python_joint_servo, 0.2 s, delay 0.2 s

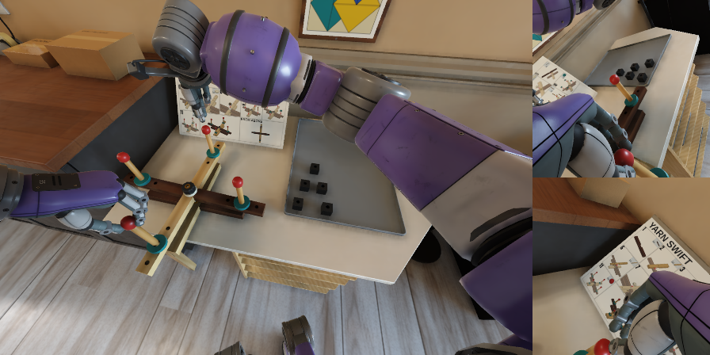R joints 111 15 -69 82 -137 87 -121, 645 3 209, 0 0 -100, 100 0 0, 6, tips 15 37 124, 24 58 125, 6 57 125, -10 40 66. L joints 111 77 -79 132 98 -56 -18, 395 167 186, 0 0 -100, -35 94 0, 17, tips 14 -31 124, 24 -62 125, 6 -64 125, -10 -43 56. Torso joints 327. Base. Head -18 53. Camera 184 -24 499, 58 -19 -79, -32 -95 0
right.servo_j([1.931, 0.262, -1.202, 1.428, -2.395, 1.515, -2.117])
right.gripper.move(0.006)
right.move_thumb(0.015, 0.037, 0.124)
right.move_index(0.024, 0.058, 0.125)
right.move_middle(0.006, 0.057, 0.125)
right.move_ring(-0.010, 0.040, 0.066)
left.servo_j([1.943, 1.335, -1.383, 2.298, 1.715, -0.970, -0.314])
left.gripper.move(0.017)
left.move_thumb(0.014, -0.031, 0.124)
left.move_index(0.024, -0.062, 0.125)
left.move_middle(0.006, -0.064, 0.125)
left.move_ring(-0.010, -0.043, 0.056)
torso.move(0.327)
base.move(0.000, 0.000, 0.000)
head.move(-0.322, 0.917)

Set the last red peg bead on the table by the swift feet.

right.move_thumb(0.015, 0.036, 0.124)
right.move_middle(0.006, 0.057, 0.126)
left.servo_j([1.965, 1.334, -1.358, 2.298, 1.745, -1.001, -0.306])
left.gripper.move(0.002)
left.move_thumb(0.015, -0.039, 0.122)
left.move_index(0.023, -0.057, 0.124)
left.move_middle(0.006, -0.061, 0.124)
